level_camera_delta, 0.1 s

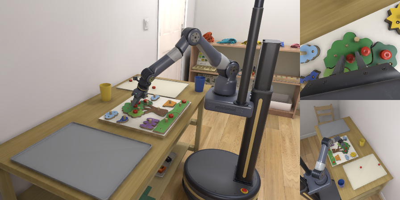R -91 575 1305, -38 90 22, 52 1 85, 34. Base. Camera 1449, 0 39 92, 100 -1 0

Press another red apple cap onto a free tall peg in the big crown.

R499488501 B500500500
